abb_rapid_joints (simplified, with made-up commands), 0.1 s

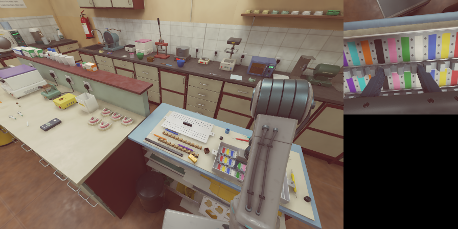R joints 2 32 -22 126 27 27 -29, 433 -147 34, 0 0 -100, 30 95 0, 62. Torso joints 553. Base. Camera 7 165 724, 75 14 -64, 18 -98 0
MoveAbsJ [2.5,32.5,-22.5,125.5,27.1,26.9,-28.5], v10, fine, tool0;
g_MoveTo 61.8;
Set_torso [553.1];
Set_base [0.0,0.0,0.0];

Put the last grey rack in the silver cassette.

MoveAbsJ [2.5,32.6,-22.4,125.5,27.1,26.7,-28.6], v10, fine, tool0;
g_MoveTo 76.8;
